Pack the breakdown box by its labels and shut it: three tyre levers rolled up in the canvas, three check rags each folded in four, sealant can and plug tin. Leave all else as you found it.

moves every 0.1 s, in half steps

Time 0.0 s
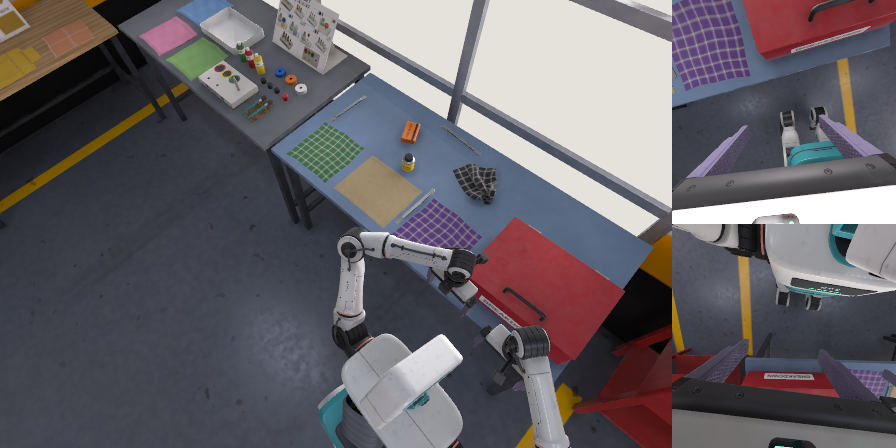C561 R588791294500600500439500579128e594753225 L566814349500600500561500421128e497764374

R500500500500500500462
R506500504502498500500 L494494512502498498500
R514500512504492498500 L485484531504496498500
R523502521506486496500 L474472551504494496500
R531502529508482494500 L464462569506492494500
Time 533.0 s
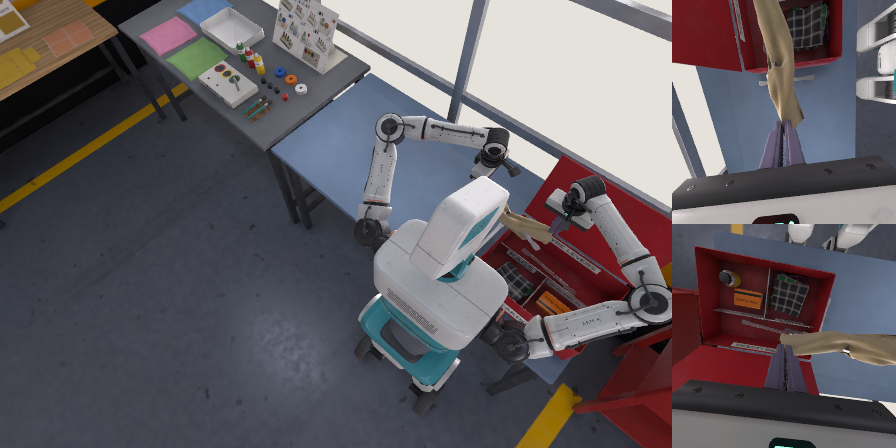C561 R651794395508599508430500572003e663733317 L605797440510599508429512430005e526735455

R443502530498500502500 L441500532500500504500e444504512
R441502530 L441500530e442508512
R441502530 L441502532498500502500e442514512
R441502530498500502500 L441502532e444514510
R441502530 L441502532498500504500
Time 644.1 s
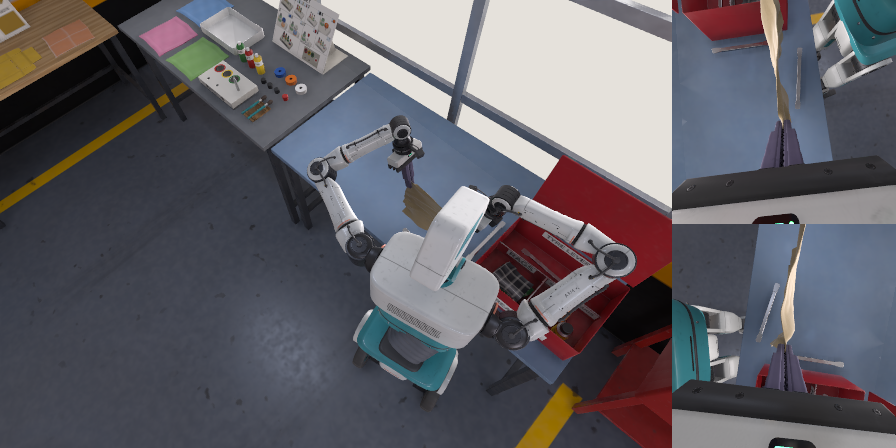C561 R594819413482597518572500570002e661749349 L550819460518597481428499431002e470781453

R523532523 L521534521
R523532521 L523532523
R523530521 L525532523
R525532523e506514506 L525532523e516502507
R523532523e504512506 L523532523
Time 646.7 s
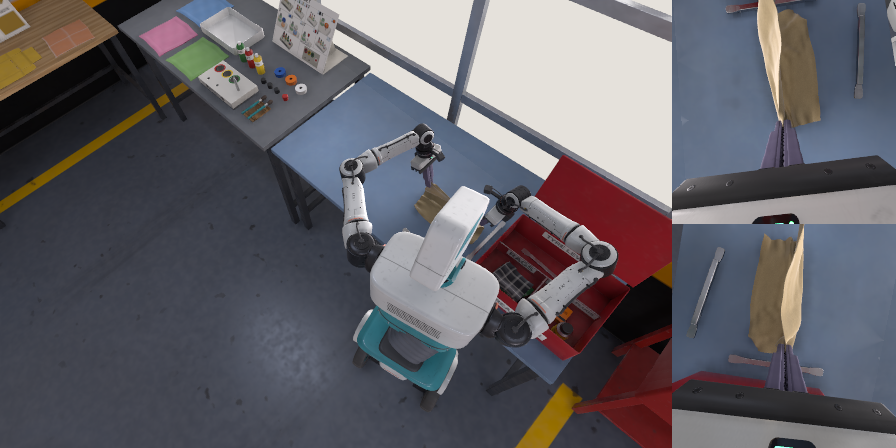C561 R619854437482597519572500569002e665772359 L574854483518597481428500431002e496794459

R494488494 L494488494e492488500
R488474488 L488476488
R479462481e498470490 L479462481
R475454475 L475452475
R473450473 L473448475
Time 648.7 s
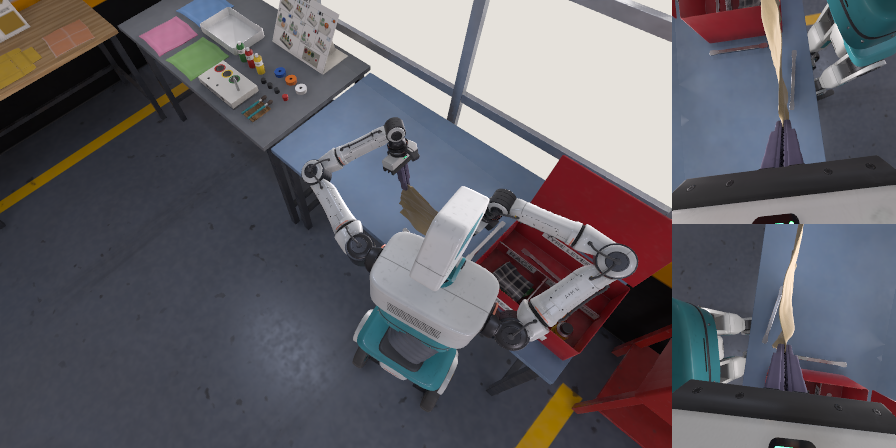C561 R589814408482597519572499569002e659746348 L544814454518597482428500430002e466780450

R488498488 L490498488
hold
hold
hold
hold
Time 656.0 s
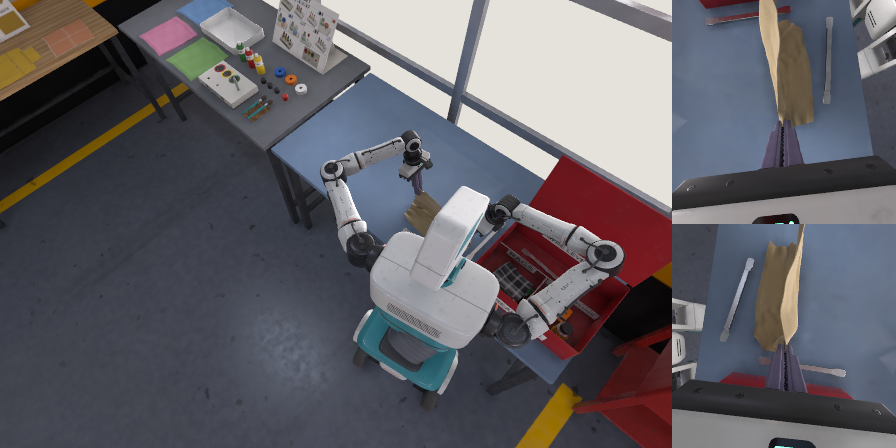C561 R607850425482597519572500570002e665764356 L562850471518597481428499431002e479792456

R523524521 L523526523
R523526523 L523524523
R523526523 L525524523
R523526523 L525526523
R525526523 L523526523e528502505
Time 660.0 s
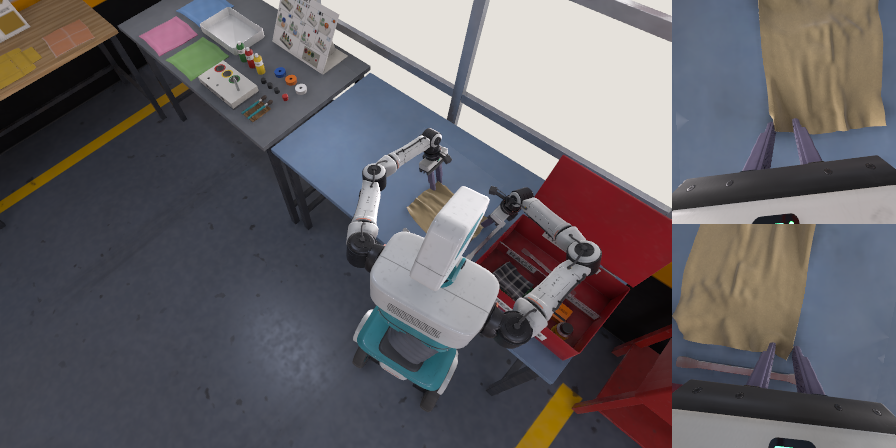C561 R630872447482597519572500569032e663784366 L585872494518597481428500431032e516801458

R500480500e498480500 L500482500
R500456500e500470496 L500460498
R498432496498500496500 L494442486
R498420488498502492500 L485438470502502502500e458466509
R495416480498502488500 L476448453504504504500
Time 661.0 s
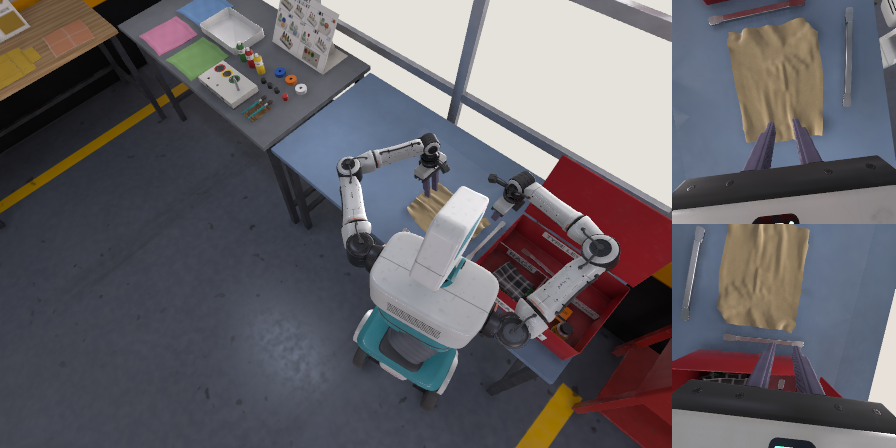C561 R631837434503599514575488566032e661760359 L573851471512599488424501435032e494791459

R556478436494504494500e526478443 L470480427504506506500e466482495
R562492436496504496500 L471488425504506506500
R562496438496504498500 L477496425502506506500
R564496438494504498500 L483506423502506506500
R564496438494504496500 L487514422504506506500
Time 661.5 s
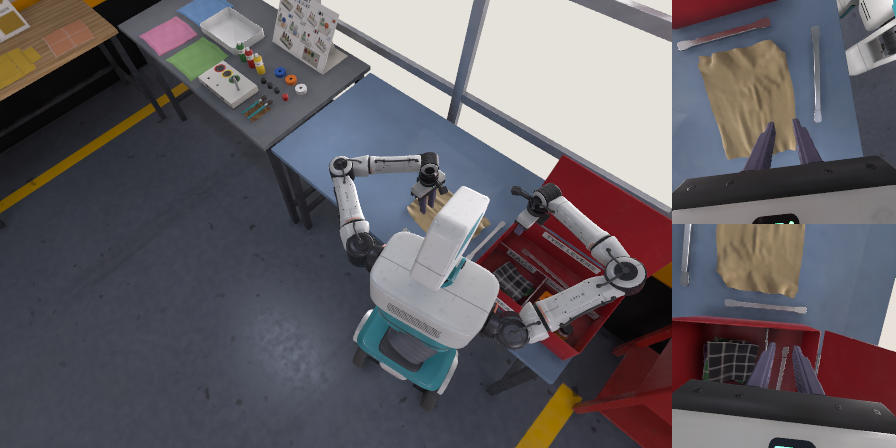C561 R646835418506599511576489563032e669758341 L567850452507599492421501438032e487789458

R564498438496504496500 L487518422506508506500
R564498438496506498500e518504435 L489518420504508506500
R564500438496506498500 L489518422504506506500e524494503
R564508442496504498500 L489520424504506506500e528498505
R564518444496502498500 L490524426504506504500e534506505
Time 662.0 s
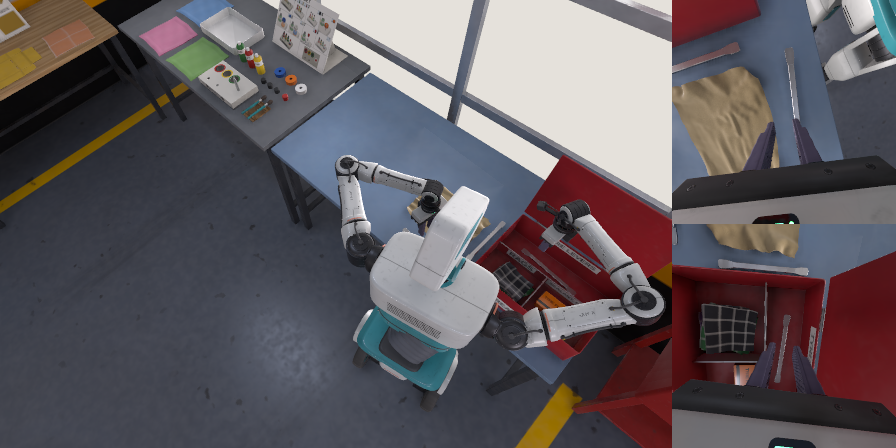C561 R666836400508599508579489560032e675761323 L564855428502600498417500444032e492789459

R558526452 L492534438504504504500
R549530458 L496542454
R539528469 L499542470
R529520477 L499536484
R516510487 L500520494
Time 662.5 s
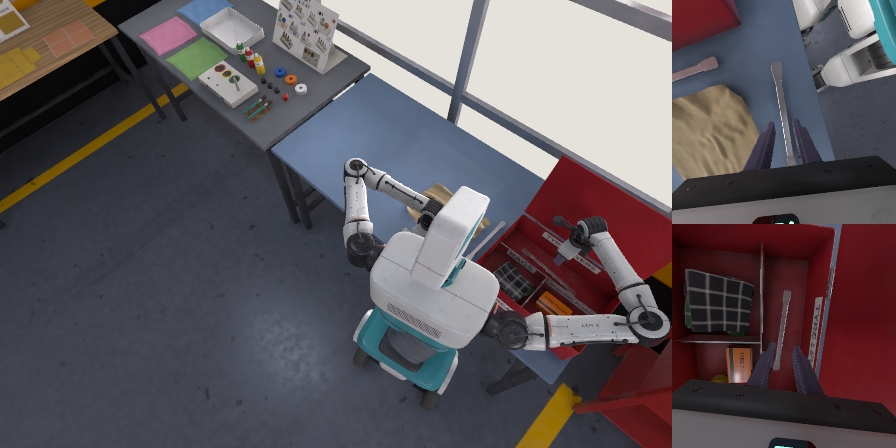C561 R677842390508599507579489560032e677768312 L563866419500600500417500445032e499794459

hold
hold
hold
R500514502500500500493 L500504502500500500493
R500528504 L500508502
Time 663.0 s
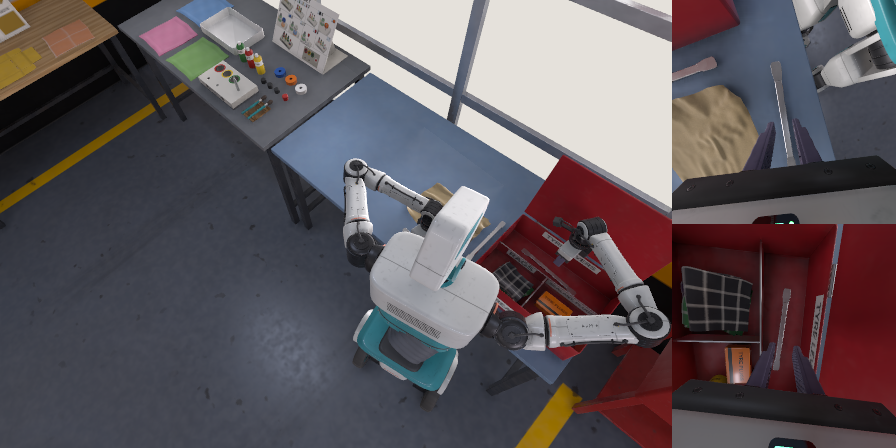C561 R677845390509599507579489560032e677768311 L563866419500600500416500445032e499795459

R500542504 L500514502
R500552504 L498516500500500502500
R498556504e506526512 L498516500
R500556504500498498500e506528510 L500516502
R500556504 L500518502
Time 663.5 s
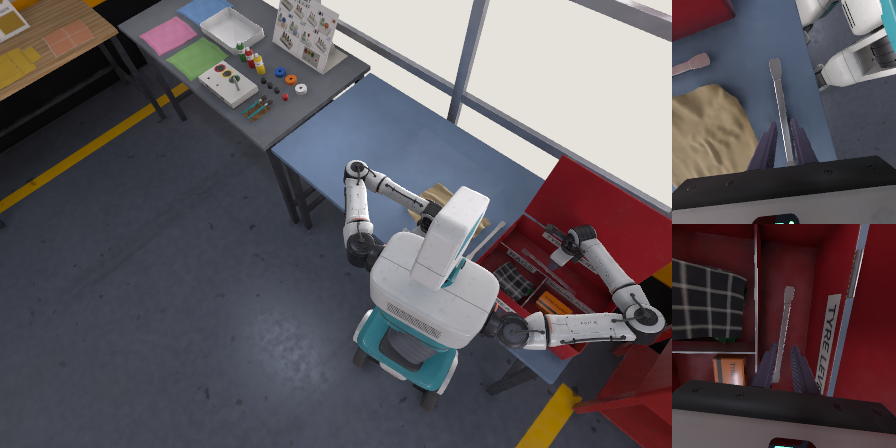C561 R677858391509599506579489561025e679774314 L562870419499600500417499445025e499797459

R500556504 L500518500
R500554502 L500516500
R502552500 L500516500
R500542500 L500512500
R500530500 L500508500
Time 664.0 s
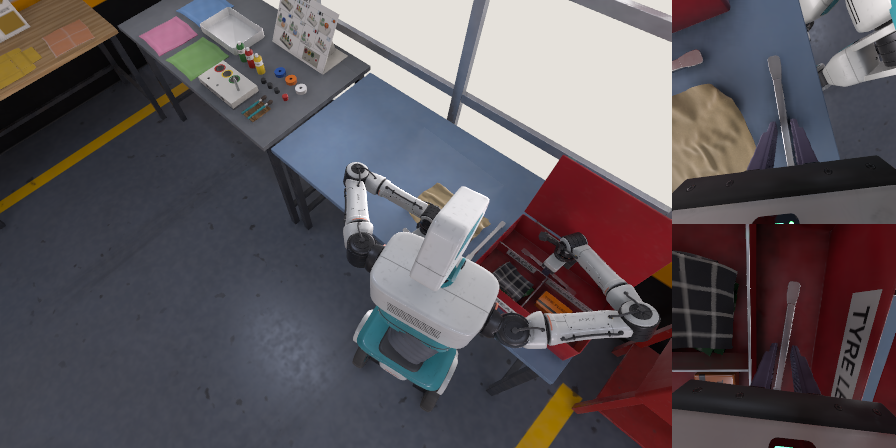C561 R677872392509599506578489561025e680779318 L563875420499600500416499445025e499799459

R500514500 L500504500500498500500
R500504500
hold
hold
R500502500500500500475 L500500500500500500475
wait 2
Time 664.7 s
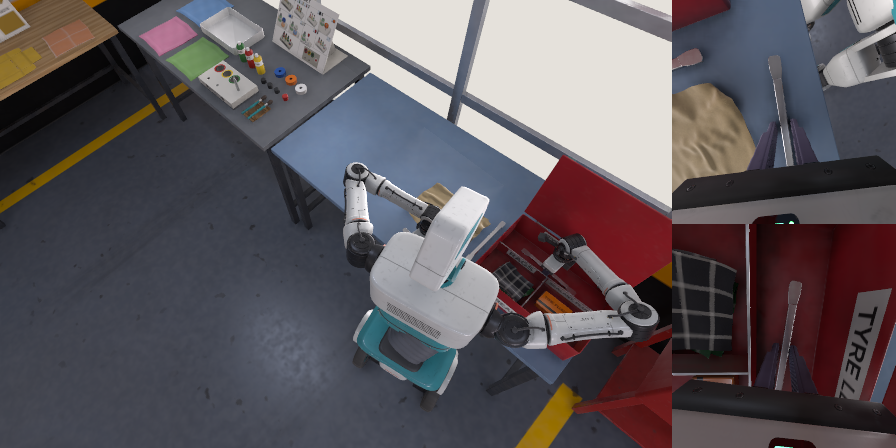C561 R677873392510599507578488561014e680779318 L562875420499600500417499444025e499800459

hold
hold
hold
hold
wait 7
R500488500 L500486502
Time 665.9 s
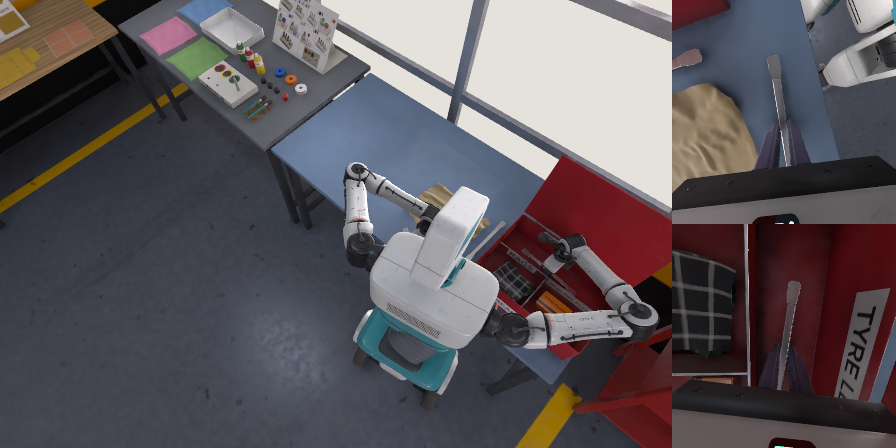C561 R677873392509599506579489561014e680779318 L562875420499600500417499444013e499800459

R500474498 L500472502
R498464498 L502464502
R496464498 L502466502
R498476500 L500478502
hold
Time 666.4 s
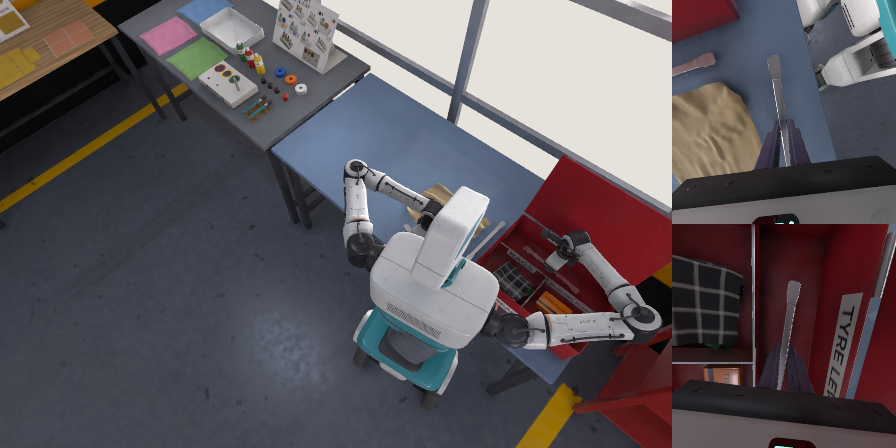C561 R677866392509599506578489561014e680777316 L563867420500600500417499444013e499796459

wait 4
L500500498
hold
L500500500
hold
hold
R500488500 L506488510
R500476500 L517476521
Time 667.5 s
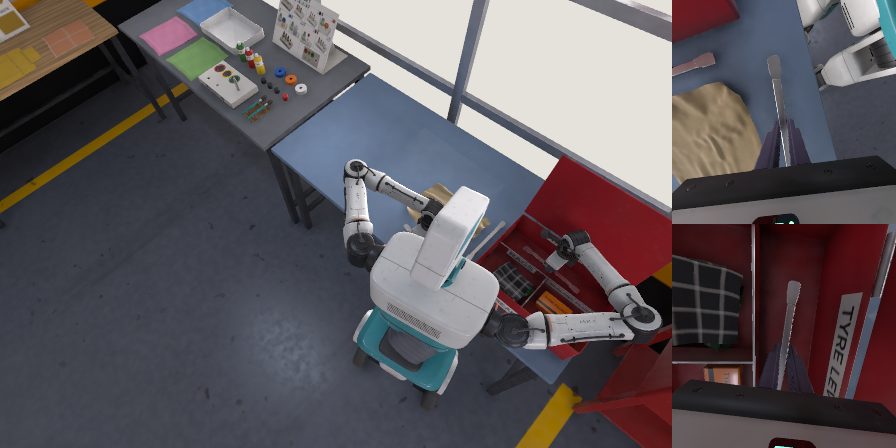C561 R677866392509599506578489561014e680777316 L563867421499600500417499444013e499795459

R498464498 L527472537e506480502
R498460498 L538474549502496500500e514480502
R498456498 L542482555502494498500e514484502
R498456498 L544492557500492498500
R496454498 L544496557500492500500
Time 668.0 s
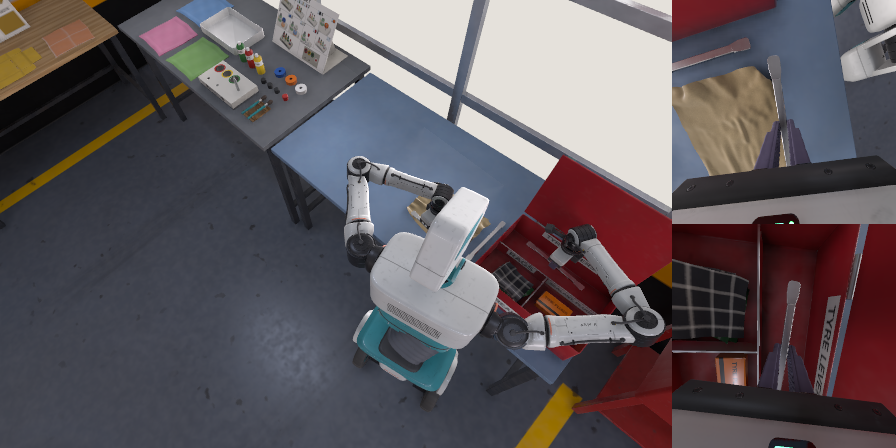C561 R676855391509599507578489561014e679775313 L573862434500600499419499441013e503792460

R496454500 L544496557502492500500
R496456500 L544500557502492498500
R494456500500498500500 L546500557502492498500
R490456500500496500500e498482496 L546500557502492500500
R488460500500496502500e496478502 L544504555502492500500
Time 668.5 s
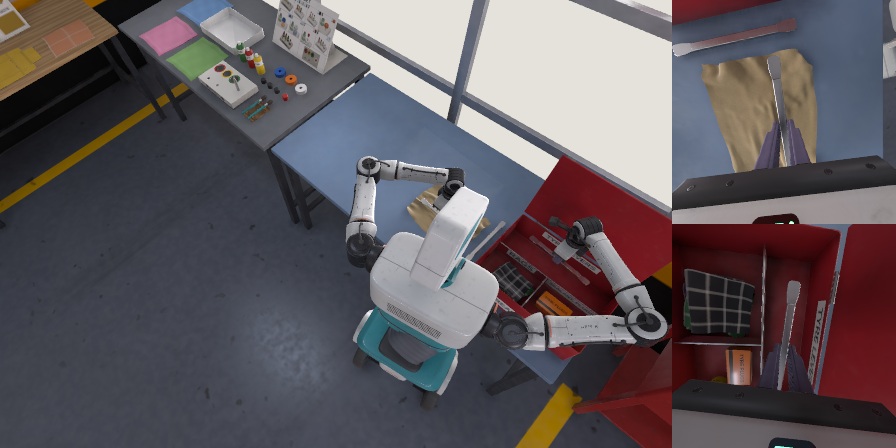C561 R675843391509599507578489562014e678771312 L586862449499600500424499435013e512792459

R486462500500496502500e496484502 L538512549502492498500
R488466500498496500500 L531520541502494498500
R490472502500496500500 L523524527502496498500
R492480502500496500500 L515524516500496500500
R494488498 L506516508500498500500
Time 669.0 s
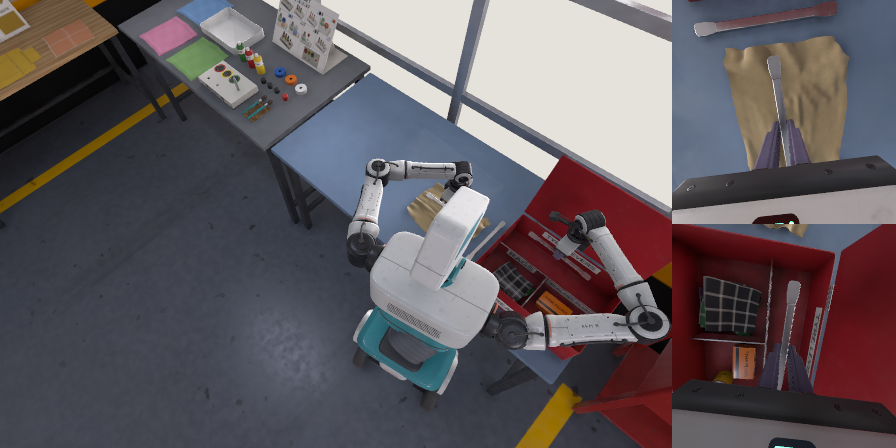C561 R672835392508599507575489565014e677768313 L593867459499600500428499431013e519795458

R498494500
hold
hold
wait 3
L500496500
hold
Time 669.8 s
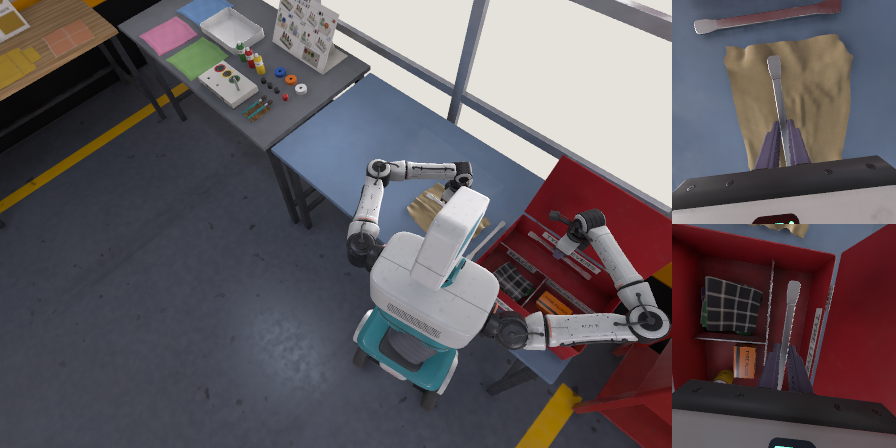C561 R671834392508599507575489565014e677768313 L594868459500600500428500431013e519795457

hold
hold
L502512500
L504526502
L502532502
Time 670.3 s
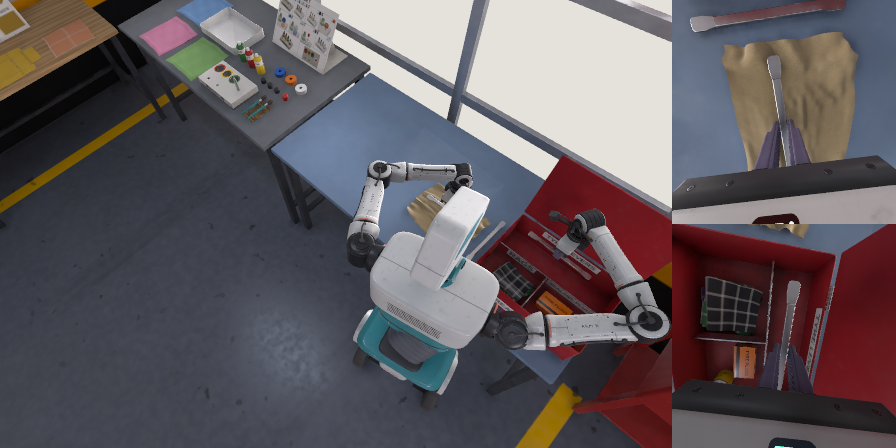C561 R671834392508599507575489565014e677768313 L594871459499600500428499431013e520796457

L500528502
L500516502
L500504500
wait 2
L500500500500500500512
hold
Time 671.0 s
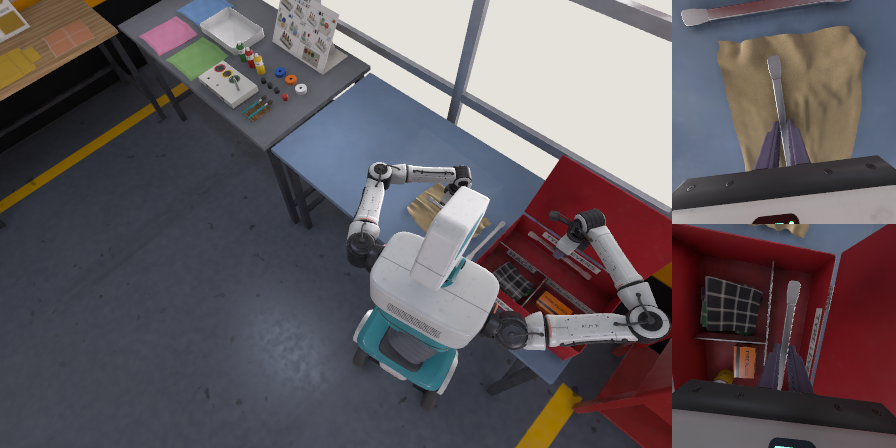C561 R671834392508599507575489565014e677768313 L594875460500600500428500431013e520799457

hold
hold
hold
hold
R486498512 L498488500
R471498525498498502500 L498474500
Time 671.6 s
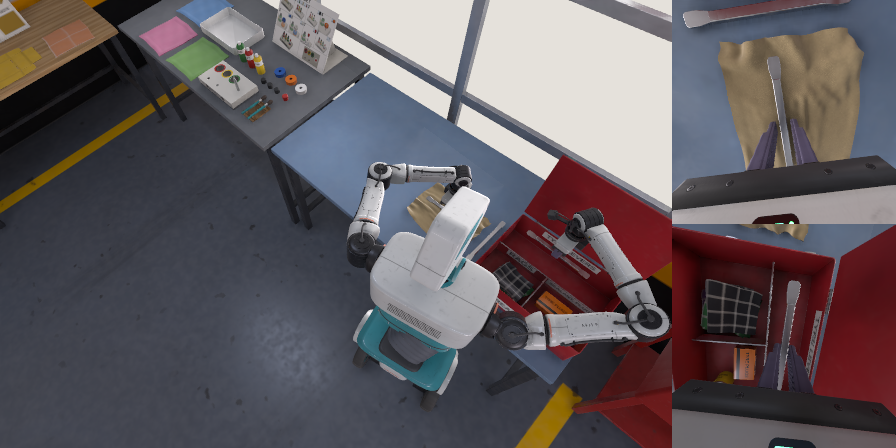C561 R669834393508599507575490566014e677767314 L594873460500600500428500431025e520798457

R455496538 L496462506
R445496546498498502500 L492458510e492472504
R442496550498498504500e486476564 L485460519498500498500
R442496552498498504500 L477468527
R442496552498498502500 L471476535498500498500
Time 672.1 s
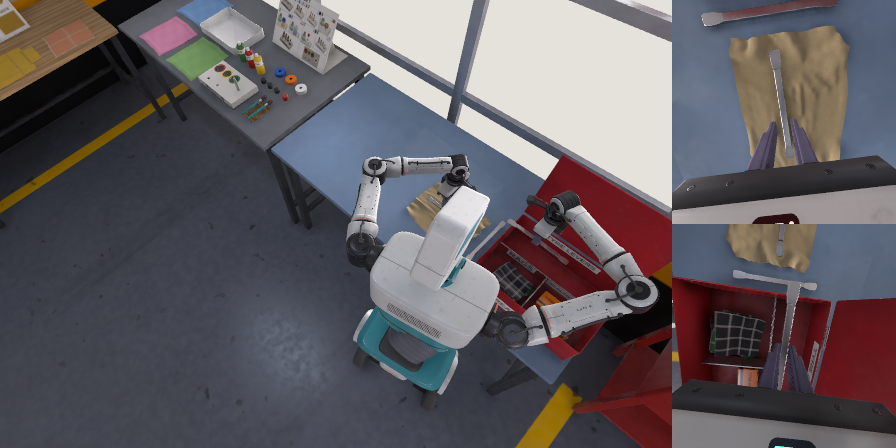C561 R654833407505600504574494567014e674762331 L590863464501600499428500431025e516792458

R442498550498498502500 L471484537496500498500
R442498550500498502500 L471484537496500496500
R442498550500498504500 L469486537
R442500548e468490561 L469486537498500498500
R442500550500498502500e464490561 L469486537498500498500
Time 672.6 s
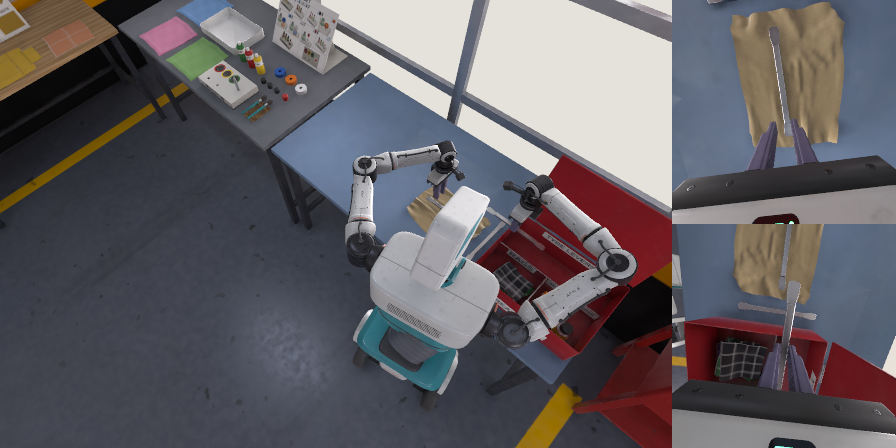C561 R638833420503600502573496568014e667760348 L582859475504600496428500431025e507791459

R442500550500498502500e462496561 L469486537498500498500
R442500550498500502500 L471486537496500496500
R442502548 L471486537
R442502550500498502500 L469486537498500498500
R442502550500498502500 L469488537498500496500
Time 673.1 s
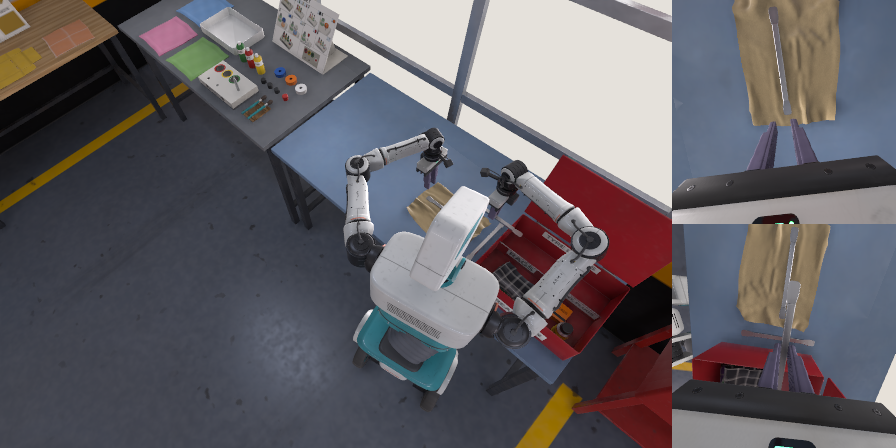C561 R624834433502600501572498569014e656760365 L575855484506600493428500431025e501791460

R442502550 L471492539496500496500
R442512548500500502500 L471498541496500496500
R445520546 L473500541496500496500
R449530546 L473500541496500496500
R453538544 L473500541496500496500
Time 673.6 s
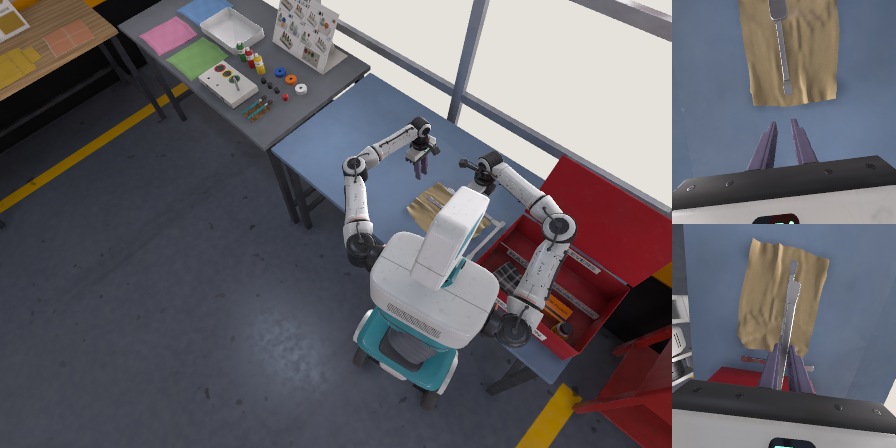C561 R607840447500600500572500569014e642765379 L566854497511599488427500431025e499791460

R455546542500498500500 L473502541496498496500
R457548539 L473502541498500496500e506494502
R463554535 L473502543498500496500
R469560531 L475500543496500496500
R477560525 L477502537496500496500
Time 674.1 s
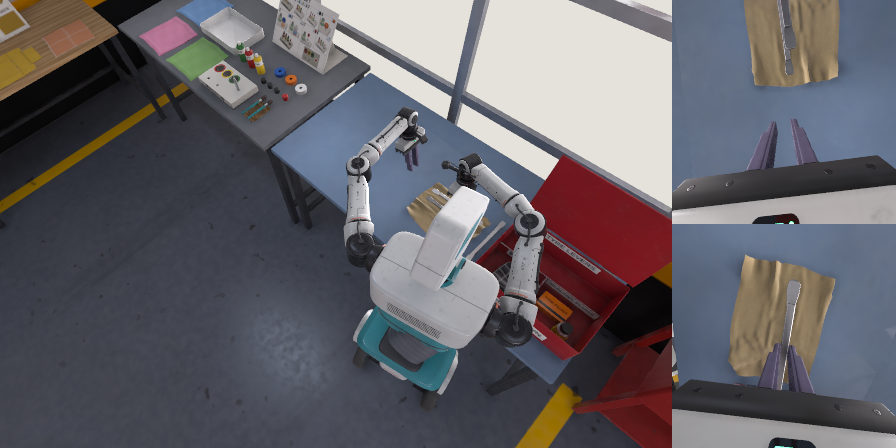C561 R597855457500600499572500570014e628776389 L559855508515598484428500431025e502791460

R483554521 L479502533498500498500
R486544514 L483502529498500498500
R488532510 L489500520
R494516506 L492500510
hold
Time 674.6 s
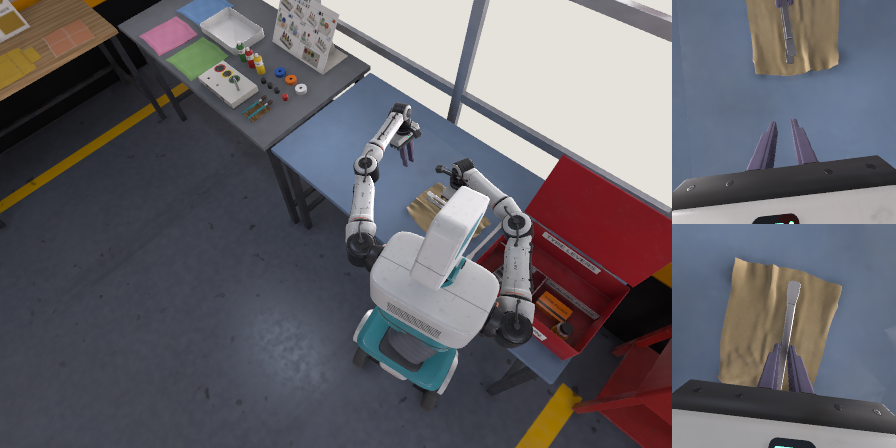C561 R594864460500600500572500570014e622784392 L555855513516597482427499431025e509791459

hold
hold
hold
hold
R500510498
R502520498
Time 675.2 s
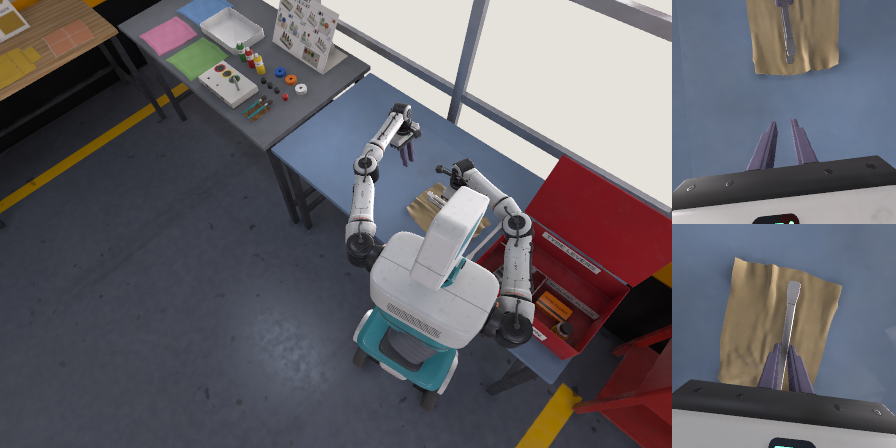C561 R594865460500600500572500570014e622784392 L555855513516597483428500431025e509791459

R502524498
R500524500
R500524500
R498522498
R500512500
